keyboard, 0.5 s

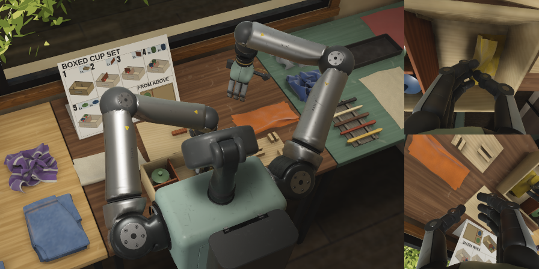R 203 1310 1241, 0 100 0, -36 0 -93, 22, tips 0 -21 145, 23 19 147, 0 19 146, -23 19 147. L 86 1468 1014, 3 100 1, 90 -3 43, 0, tips 0 11 143, 23 4 145, 0 -5 147, -23 2 145. Base. Camera 1554, 4 78 62, 100 -5 0

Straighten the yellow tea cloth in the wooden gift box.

L> d12 r37 w6 i1 l1
